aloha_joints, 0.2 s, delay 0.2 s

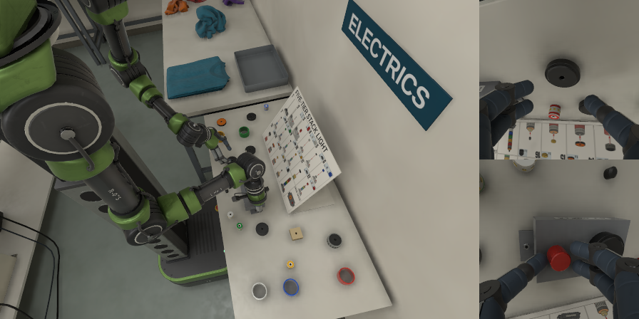R joints -23 -13 98 -22 -91 -75, 349 -108 56, -5 29 -96, -14 95 29, 25, tips 0 -21 145, 12 20 147, -12 21 147. L joints -55 -33 106 -45 -81 -30, 283 126 61, 44 -21 -87, 30 95 -8, 55, tips 0 36 146, 12 -35 146, -12 -35 146. Torso joints 740. Base. Camera 301 -519 947, 3 56 -83, 98 -18 -9
[-0.953, -0.582, 1.855, -0.777, -1.415, -0.528, 0.43, 0.000, 0.036, 0.146, 0.012, -0.035, 0.146, -0.012, -0.035, 0.146, -0.403, -0.220, 1.705, -0.386, -1.592, -1.305, 0.20, 0.000, -0.021, 0.145, 0.012, 0.020, 0.147, -0.012, 0.021, 0.147, 0.740, 0.000, 0.000, 0.000]

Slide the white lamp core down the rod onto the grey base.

[-0.953, -0.582, 1.855, -0.777, -1.415, -0.528, 0.44, 0.000, 0.036, 0.146, 0.012, -0.035, 0.146, -0.012, -0.035, 0.146, -0.402, -0.221, 1.706, -0.395, -1.550, -1.408, 0.21, 0.000, -0.022, 0.145, 0.012, 0.021, 0.147, -0.012, 0.021, 0.147, 0.740, 0.000, 0.000, 0.000]
